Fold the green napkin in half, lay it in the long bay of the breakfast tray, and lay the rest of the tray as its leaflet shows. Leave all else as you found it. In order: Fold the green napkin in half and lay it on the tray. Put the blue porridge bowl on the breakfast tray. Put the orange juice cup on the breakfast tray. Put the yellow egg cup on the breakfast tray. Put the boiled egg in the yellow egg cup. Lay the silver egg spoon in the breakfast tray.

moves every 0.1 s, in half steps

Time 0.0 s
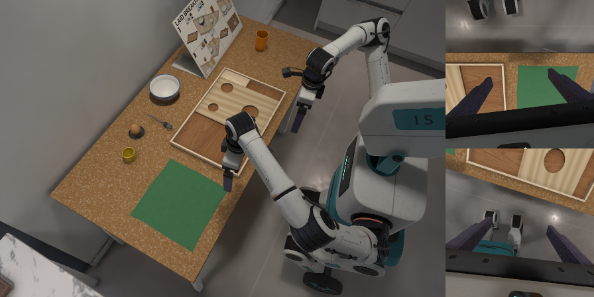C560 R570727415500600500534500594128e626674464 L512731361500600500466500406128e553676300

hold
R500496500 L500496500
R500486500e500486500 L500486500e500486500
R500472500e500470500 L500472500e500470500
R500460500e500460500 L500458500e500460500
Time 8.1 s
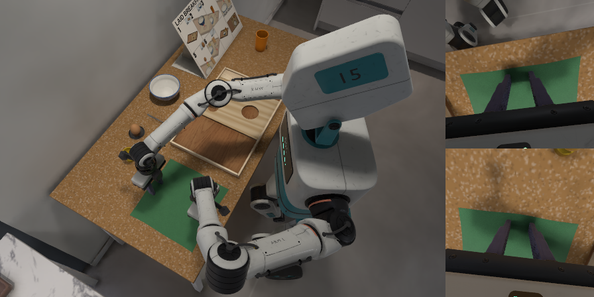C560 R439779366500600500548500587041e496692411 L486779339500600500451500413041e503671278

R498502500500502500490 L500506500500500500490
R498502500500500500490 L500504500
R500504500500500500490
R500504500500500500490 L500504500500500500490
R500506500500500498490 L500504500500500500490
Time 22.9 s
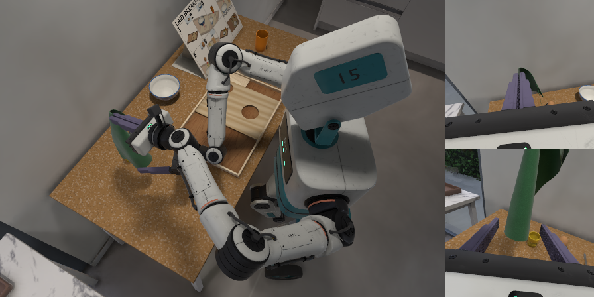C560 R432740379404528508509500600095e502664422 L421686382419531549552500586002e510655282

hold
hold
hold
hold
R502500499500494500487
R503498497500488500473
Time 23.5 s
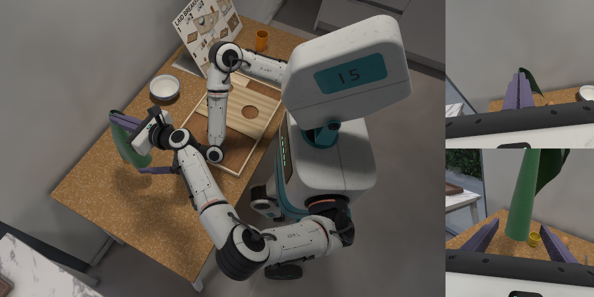C560 R432740378404528505506500600095e502664422 L421686382419531549552500586002e510655282

R505498497500488500500
R505500497500490500500
R502500499500494500500
hold
hold
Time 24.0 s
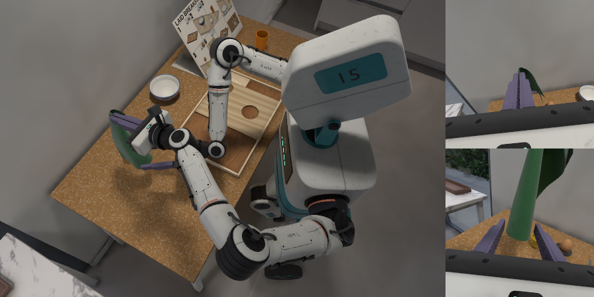C560 R433739378404528499499500600068e503662425 L422686382419531549552500586002e510655282

R500500500500500500484
hold
R500500500500500500484
hold
hold
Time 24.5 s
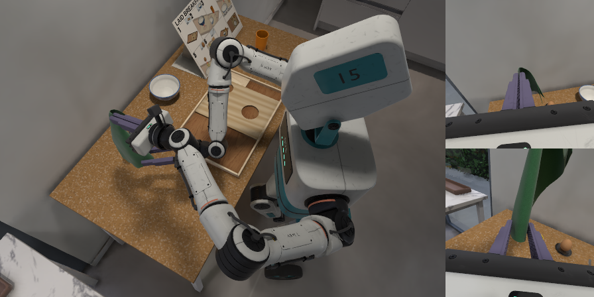C560 R433739378404528499499500600035e503662425 L421686382419531549552500586002e510655282

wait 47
R500500500500500500490
R500500500500500500490
R500500500500500500490
hold
hold
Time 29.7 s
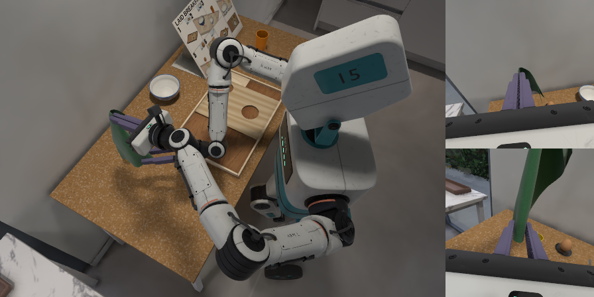C560 R433739378404528499499500600025e503662425 L422686382419531549552500586002e510655282

R500500500500500500492
hold
hold
hold
R500500500500500500504
hold
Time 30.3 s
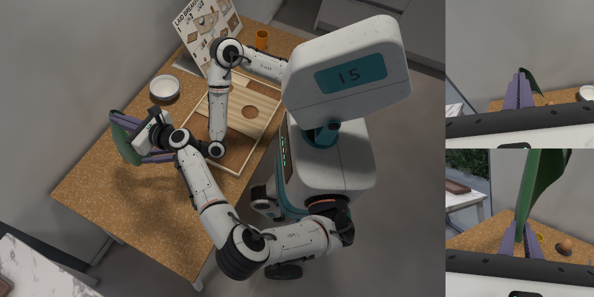C560 R433739378404528499499500600017e503662425 L422686382419531549552500586002e510655282

hold
R500500500500500500491
R500500500500500500491
R500500500500500500491
R500500500500500500495
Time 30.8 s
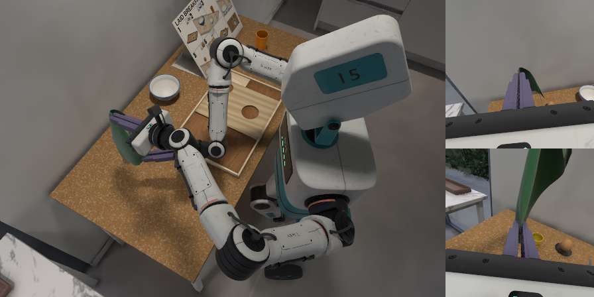C560 R433739378404528499499500600006e503662425 L422686382419531549552500586002e510655282

hold
hold
hold
hold
hold
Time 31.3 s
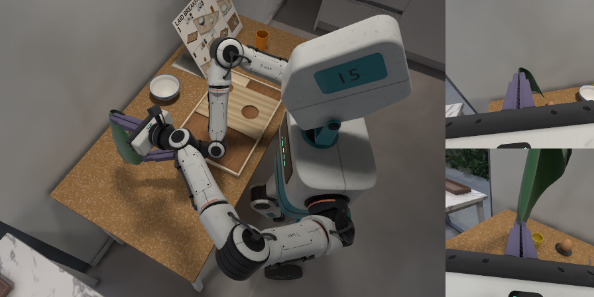C560 R433739378404528499499500600002e503662425 L422686382419531549552500586002e510655282

hold
hold
hold
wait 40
R507500496500498498500 L503502495499498498500
R517502488499496494500 L505504489498494493500
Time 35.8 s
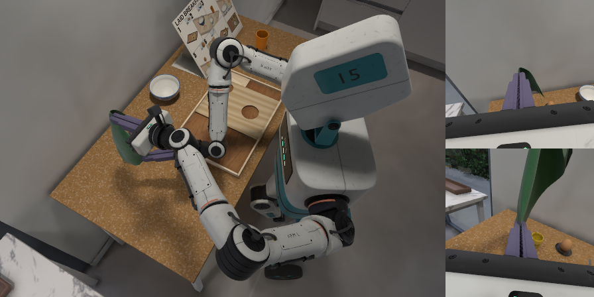C560 R433739378404528499499500600002e503662425 L422686381419532549551500586002e510654282

R531502475498494489500 L508508477497490489500
R544504461498490485500 L512512466494486484500
R559504453497486479500 L517518455491480479500
R569504447498484475500e519466498 L521522448489476477500e523470506
R573504444498484473500 L524526444490476475500e521472505
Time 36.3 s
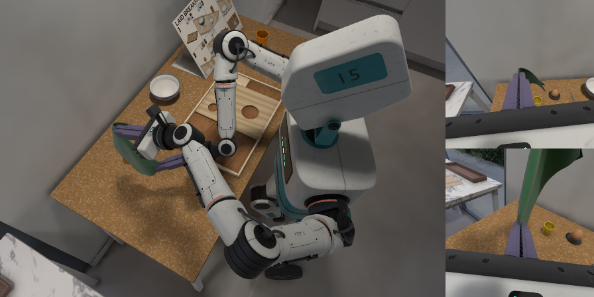C560 R447740367411543489489503599002e506656426 L426690371418547534537499593002e515648282

R573504444498484473500 L524528442490476475500
R571502447496484474500 L523530440490476475500
R571502447496484474500 L523530440488474472500
R570500449498484473500 L525532438488474472500
R570500449498484473500 L530532437490476475500
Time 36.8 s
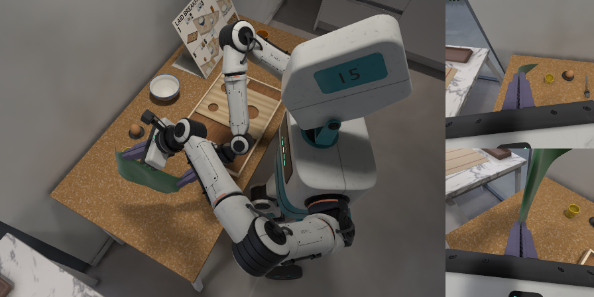C560 R467741353427563476476509597002e511649426 L433698355428568510515501599002e518645283

R570498451496484472500 L530534435490476475500
R567498453496484472500 L530536435490474475500
R565498454498484475500e510488500 L533536434488474474500e503496505
R564498456498484475500e507492498 L533536432488476474500e503496503
R566498457496484472500 L537536433490476475500
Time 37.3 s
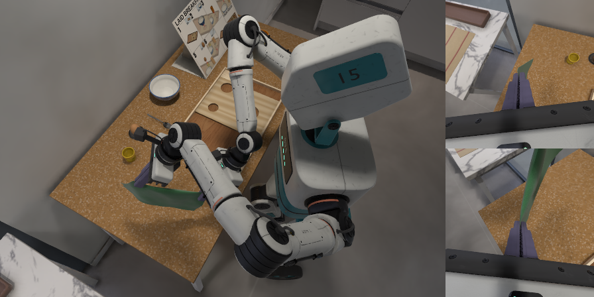C560 R485740340448578465465518592002e513646427 L442707337446583488494510599002e519644282

R564498458496484472500 L538538431490474475500
R561498459498484473500 L539540431490474475500
R559496459498484473500 L542540430490476473500
R559496459496484472500 L544538428488476472500
R557498460496484474500 L546538429488476474500
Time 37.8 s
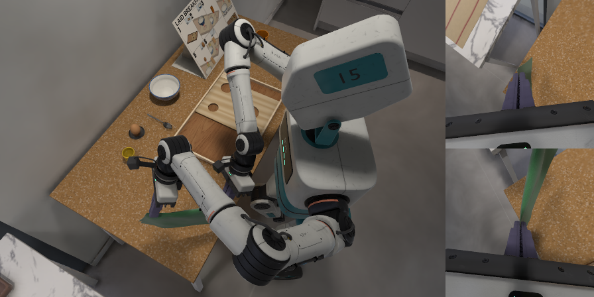C560 R502739329476587458458530586002e510651426 L453718318472592471475522594002e518647279

R555498462496484474500 L548538431490476475500
R555498462498484473500 L550540430490476475500
R552500463498484473500 L551538428490474475500e497512487
R550500465496484474500 L553538428488474474500
R550500465496484474500e478546480 L554536431488476474500
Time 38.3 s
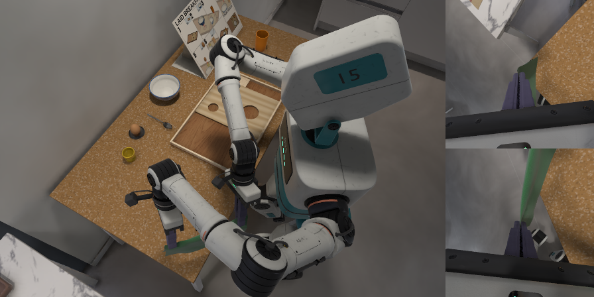C560 R516739320501589455455541579002e503662423 L466727301499592460462537585002e517650274

R547500466498484475500e480546474 L555536433490478475500
R539500468497486477500e483542475 L550532440491480479500
R531500475497490481500e486540480 L541524452492482482500
R520500484497494487500 L528516468495488486500
R512502493499496494500 L517510481498494493500
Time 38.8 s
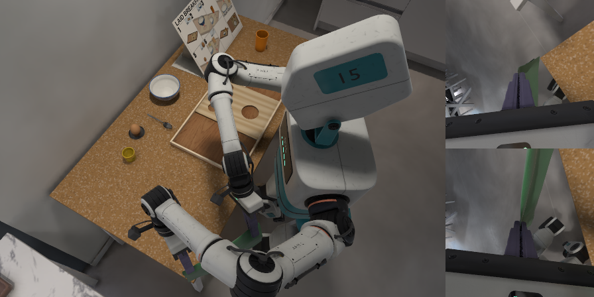C560 R527739312526585455455552573002e499673417 L479736285526585455456552573002e516655269

R507500496 L508504492499498498500
hold
hold
hold
hold
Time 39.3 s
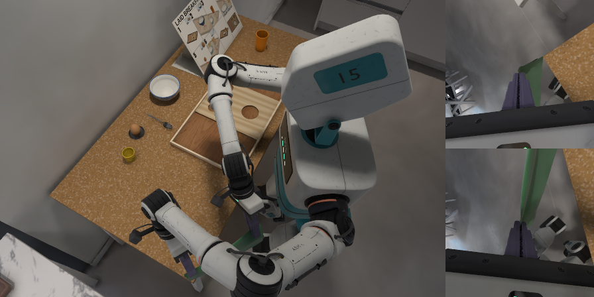C560 R528739312527585455455553572002e499673416 L480737284528585455456553573002e516655269

hold
hold
hold
hold
hold
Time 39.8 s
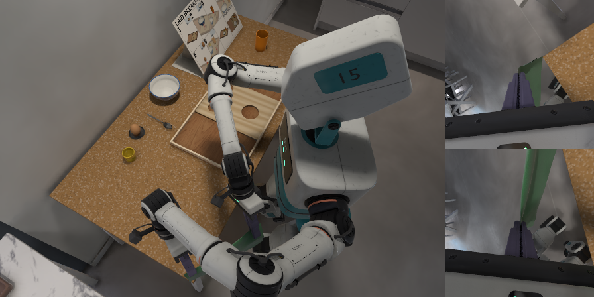C560 R528739312527585455455553572002e499673416 L480736284528585455456553573002e516655269

hold
hold
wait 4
B499500497
B499500490
R500500500 L500500500 B500500481
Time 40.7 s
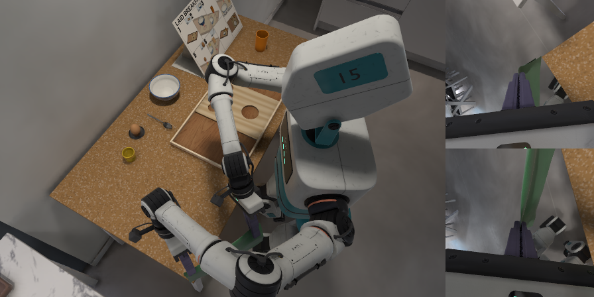C560 R527739312527585455456553573002e500673417 L480737285527585455457553573002e515655269

B501500472
L498502501 B500500463
R500500502 B500500454
B500500446
L500498502 B500500440
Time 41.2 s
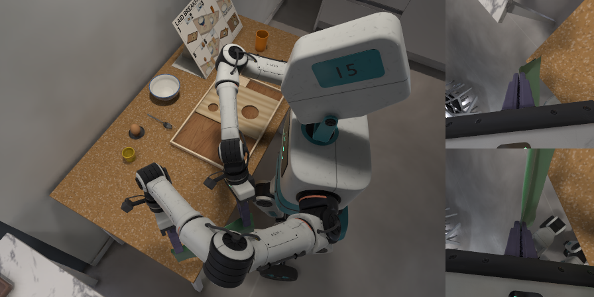C560 R520739322519585451468553579002e508673429 L468737302520585451469553579002e501655281

B500500434
R500500500 B500500429
L500500502 B500500425
B500500422
B500500420
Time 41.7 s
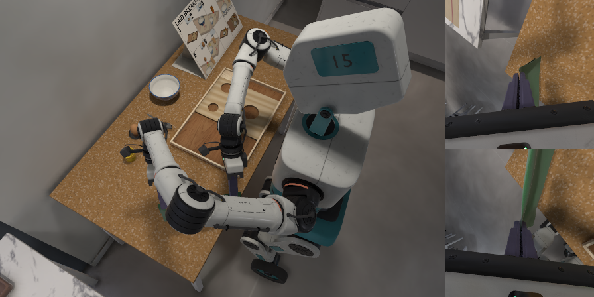C560 R510739341505585447490553584002e529674448 L456737336506585447491553584002e482655307

B500500419
B500500419
B500500421
B500500424
B500500428
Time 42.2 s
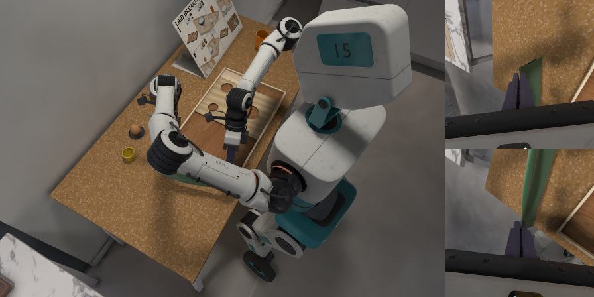C560 R506739364489585448516553583002e556674460 L453737376490585448517553583002e469655341

B500500433
B500500439
B500500445
L499500498 B500500453
B500500461
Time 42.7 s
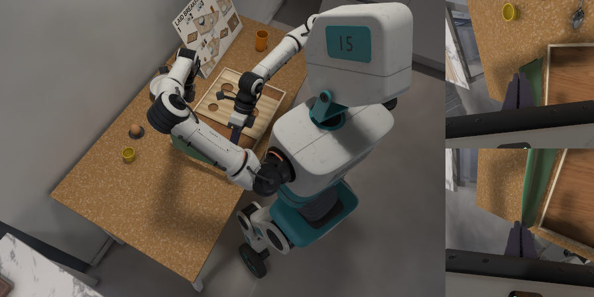C560 R508739381478585452534553578002e578674464 L459737405479585451535553577002e467655367

B500500470
B500500479
L500500498 B500500488
R499500498
L499500498
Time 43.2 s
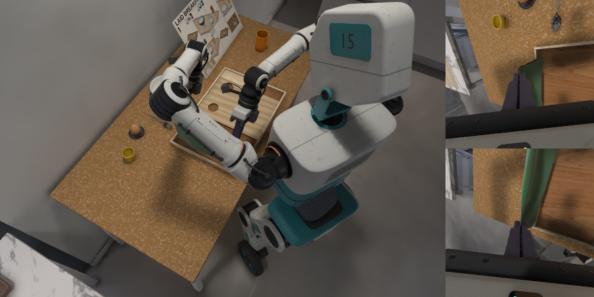C560 R510739387475585454539553575002e585674464 L462737413475585453540553575002e467655374

hold
hold
hold
hold
hold
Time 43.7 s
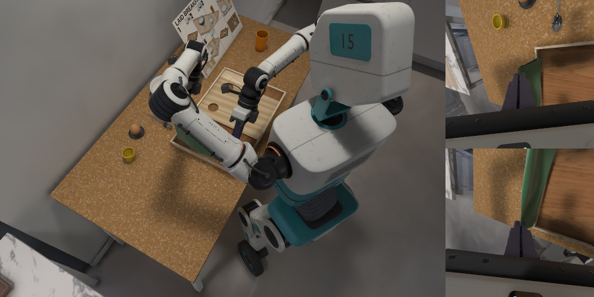C560 R509739386475585454539553575002e585673464 L461737413475585453540553575002e467655374

hold
hold
hold
hold
hold
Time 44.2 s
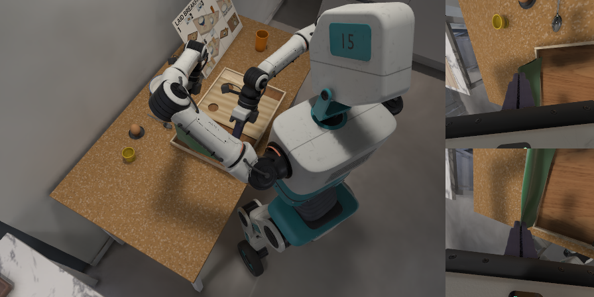C560 R509739386475585454539553575002e585673464 L462737413475585453540553575002e467655374

hold
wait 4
L500502500
R501506502 L499510498
R503516505 L499520496498500501500
R504532509 L497538495495500503500
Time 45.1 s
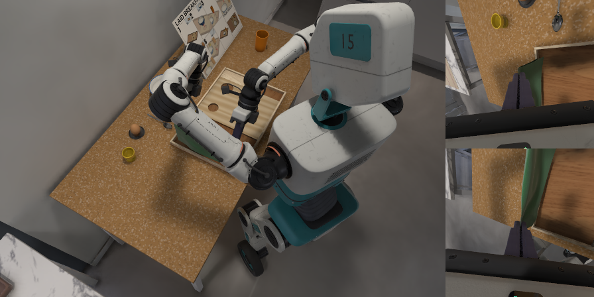C560 R510741387475585454539553575002e585674465 L461740412475584452540554574002e467656375

R507544514 L497550497493500504500e487538521
R509548521498500500500 L505548512e492542533
R514544528496502499500 L517540533497500503500
R522536538496502501500 L525530547497502503500
R524530543497500503500 L530526553
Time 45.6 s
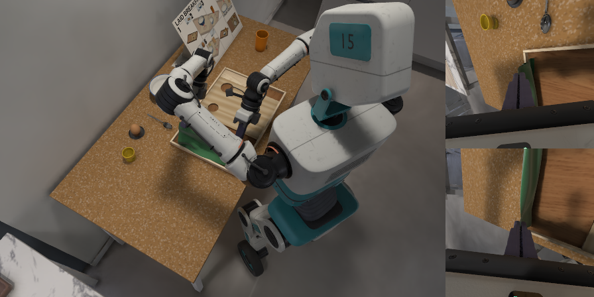C560 R514753395474584452540555573002e589682470 L465751420472581448538559571002e468665386

R524530543498500501500 L528530552
R523536541498500500500 L527536548
R522540538 L526542545
R520542536 L524546545
R520542536500500502500e531524516 L523548543502500499500
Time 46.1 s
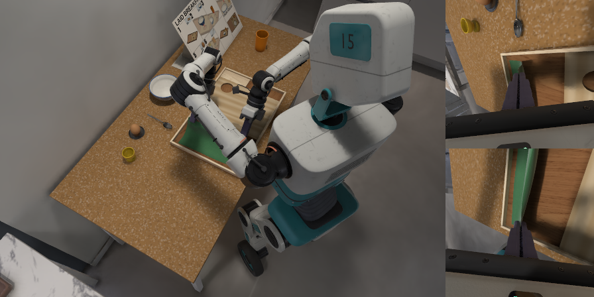C560 R519763405474583450539556573002e599690477 L472762433472581448538559571002e475674400

R520544536e530522513 L523548543
R519542533 L523546541
R515536530498500500500 L520542538
R511526523 L514530528
R507516514 L510520517
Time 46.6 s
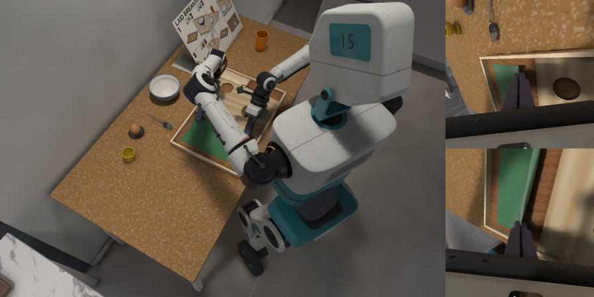C560 R523772413473582449539558572002e606696480 L477772442473581449538558572002e483685409

R505508505 L504508507
L501502502
R500500500
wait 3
R500500500500500500517 L500500500500500500518
hold
hold
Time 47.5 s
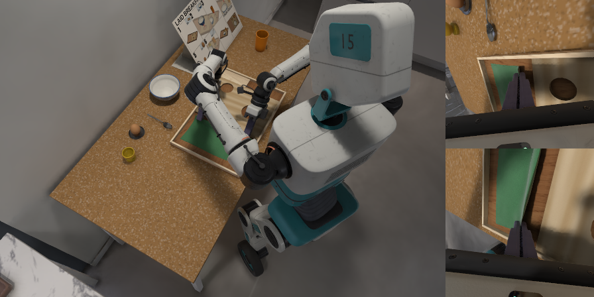C560 R524773414473582449539557572002e607697480 L477773443473582449539558572002e484686410

hold
hold
hold
hold
hold
R503490505 L503490505
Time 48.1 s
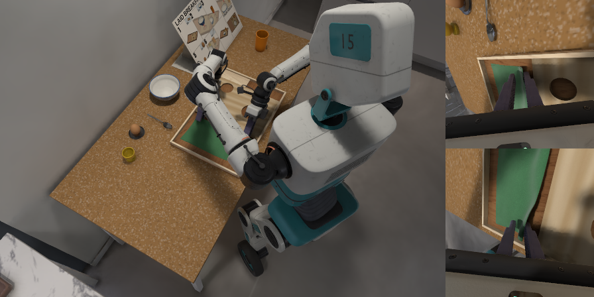C560 R524773414473582449539557572019e607697480 L477773443473582449539558572020e484686410

R507478512 L507478514
R514458526 L514458526
R520442538502500500500 L518442535502500499514
R530430546510504494500 L510430542512498495500
R539424553517506490500e537426499 L494428540523496489500
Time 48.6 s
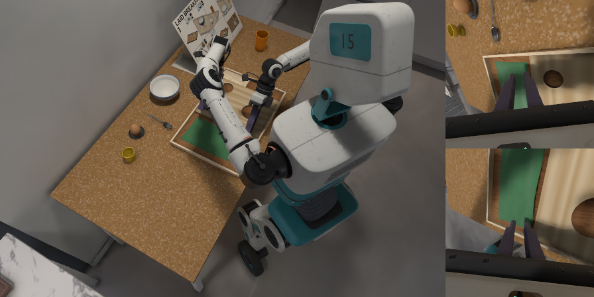C560 R527763420473583451539556573019e615690482 L480763449474583451539556573020e488681411

R548428555522508487500e541420494 L470436530529494484500
R558434557522508485500e544424488 L451448523531492483500
R569444562523510483500 L438460520533492483500
R577454564523510483500 L428468515532494485500
R583464564523510481500 L423478512532494485500
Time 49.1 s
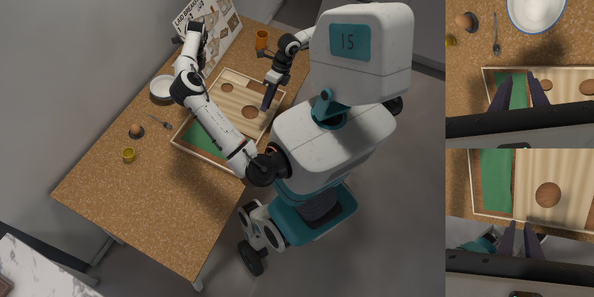C560 R545744438481595473553533579019e629671479 L467747457490597478540524588034e474671397

R587472565523510481500e556460483 L421486512532494485500
R589482567523508481500e556466481 L419492511532494487500
R589490565523508481500 L419494511532492487500
R582498559521508482500 L419502511532492487500
R572506553518508484500 L419508511534494488500
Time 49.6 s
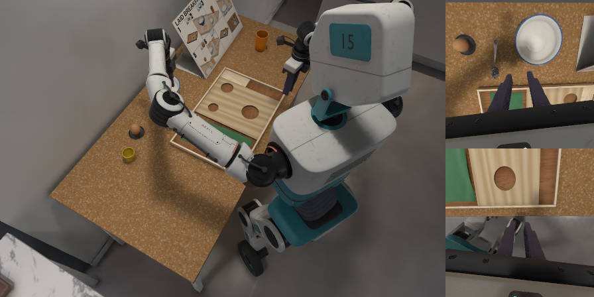C560 R568739455495600495562507578019e645665475 L445745459503600508535491593034e461675381

R549512535511504488500 L423518510531494489500
R527516517 L435524513527494490500
R511512507 L458526510518496494500
L480524507509498498500
L495514505
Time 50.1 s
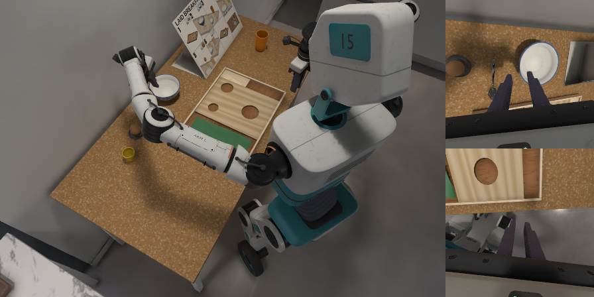C560 R575741460500600500564500577019e649666475 L431751462510595528530470591034e455683374

hold
hold
hold
L503510503
L504524507
L507546512e503514511
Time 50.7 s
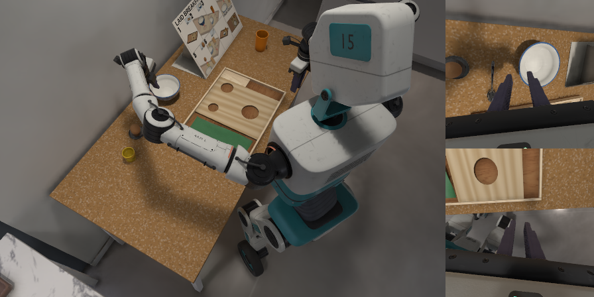C560 R575741460500600500564500577019e649666475 L431754463509595529530470591034e455684375

L508562516e506518518
L508564518e507526522
L506554516
L503540511
L502526509
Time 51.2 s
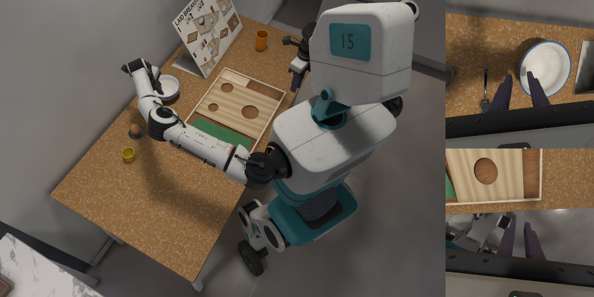C560 R575741460500600500564500577019e649666475 L433768467510595528530470591034e457690380

L501512506
hold
L500500500
L500500498500500500466
hold
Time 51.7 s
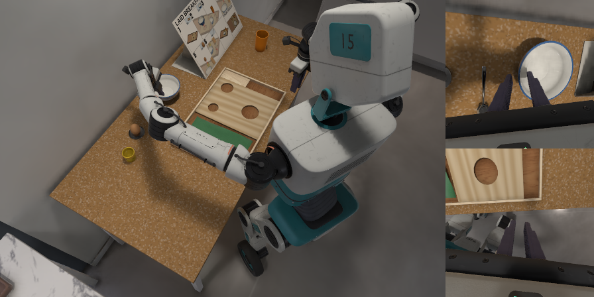C560 R575741460500600500564500577019e649666475 L433770467510595529530470591034e457691381

hold
hold
L500500500
hold
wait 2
L500488500
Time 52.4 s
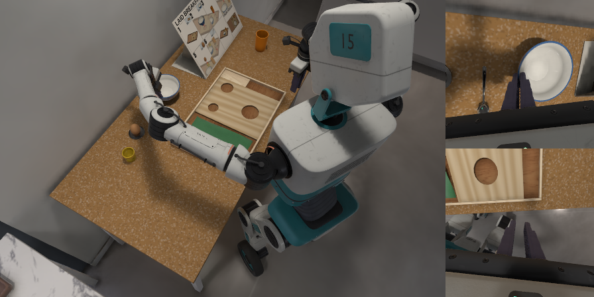C560 R575741460500600500564500577019e649666475 L433770467510595528530470591004e457691381

L502474500
L513452499502502500500
L529438493502504500500
L557438485502506499500
L582450477502510499500
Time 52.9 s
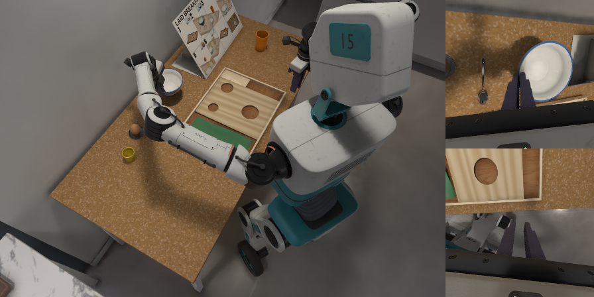C560 R575741460500600500564500577019e649666475 L440758466510595528532470590004e455683376

L597464472500512498500
L602472471500512498500
L604480472500512498500
L606486470500512498500
L606490470500512498500e503476486
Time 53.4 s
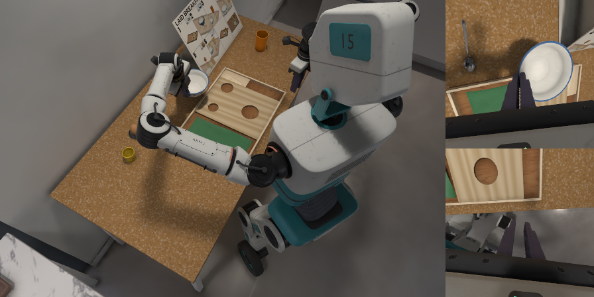C560 R575741460500600500564500577019e649666475 L467751458512595528542470586004e454676365

L606492472500512498500
L606496470499512498500
L606498470499512498500
L606500472500514498500
L606504472500512498500
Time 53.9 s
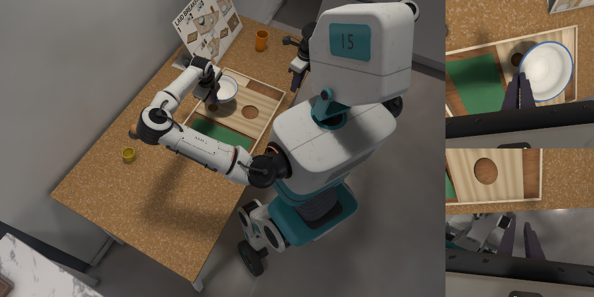C560 R575741460500600500564500577019e649666475 L496751451516595526551470580004e456670366

L604510470500512498500
L602514471500512498500e521478532
L591520475500510498500
L573526481500508498500
L544528488
